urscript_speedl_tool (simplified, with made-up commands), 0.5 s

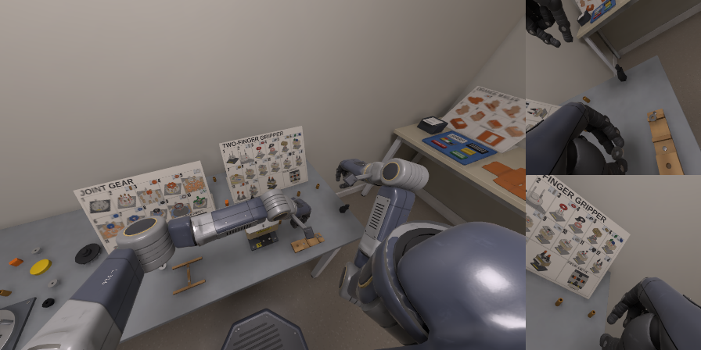R 281 475 423, -3 98 17, -18 -17 97, 5, tips 15 33 124, 16 62 125, 6 44 74, -10 40 66, -22 39 60. L 129 592 324, 1 100 0, -77 1 -64, 12, tips 16 -32 124, 24 -60 125, 6 -59 125, -10 -41 64, -21 -39 58. Base. Head -20 46. Camera 726, 0 72 70, 100 0 0

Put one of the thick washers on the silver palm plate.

right: speedl(in_tool([0.000, 0.000, 0.000, 0.00, 0.00, 0.00]), a=5)
right: rq_move(241)
right: set_thumb([0.000, 0.000, 0.000])
right: set_index([0.000, 0.000, 0.000])
right: set_middle([0.000, 0.000, 0.000])
right: set_ring([0.000, 0.000, 0.000])
right: set_little([0.000, 0.000, 0.000])
left: speedl(in_tool([-0.196, 0.098, -0.084, 0.01, -0.01, -0.24]), a=5)
left: rq_move(255)
left: set_thumb([0.000, -0.010, -0.001])
left: set_index([-0.002, 0.005, 0.000])
left: set_middle([0.000, 0.003, 0.000])
left: set_ring([0.000, 0.000, -0.006])
left: set_little([-0.001, -0.002, -0.003])
set_base([0.000, 0.000, 0.000])
set_head([0.00, 0.00])
